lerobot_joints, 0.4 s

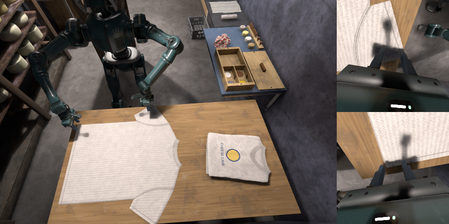R joints 96 31 -124 65 -71 64 -62, 575 -261 66, 0 0 -100, 100 -1 0, 46. L joints 101 40 -126 98 -85 61 -37, 467 219 62, 0 0 -100, -100 2 0, 47. Torso joints 404. Base. Camera 1139 335 1060, -52 1 -85, 7 100 -3
{"right_j1.pos": 96.1, "right_j2.pos": 30.9, "right_j3.pos": -124.3, "right_j4.pos": 65.1, "right_j5.pos": -70.5, "right_j6.pos": 64.3, "right_j7.pos": -61.6, "right_grip.pos": 42, "left_j1.pos": 101.2, "left_j2.pos": 40.4, "left_j3.pos": -125.9, "left_j4.pos": 97.9, "left_j5.pos": -84.7, "left_j6.pos": 60.6, "left_j7.pos": -37.4, "left_grip.pos": 43, "t1.pos": 403.5, "forward.pos": 0.0, "left.pos": 0.0, "turn_left.pos": 0.0}

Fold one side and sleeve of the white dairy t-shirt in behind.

{"right_j1.pos": 92.6, "right_j2.pos": 31.1, "right_j3.pos": -124.7, "right_j4.pos": 63.1, "right_j5.pos": -71.3, "right_j6.pos": 61.5, "right_j7.pos": -63.1, "right_grip.pos": 42, "left_j1.pos": 95.5, "left_j2.pos": 40.6, "left_j3.pos": -123.7, "left_j4.pos": 96.4, "left_j5.pos": -88.9, "left_j6.pos": 59.5, "left_j7.pos": -36.6, "left_grip.pos": 43, "t1.pos": 404.5, "forward.pos": 0.0, "left.pos": 0.0, "turn_left.pos": 0.0}
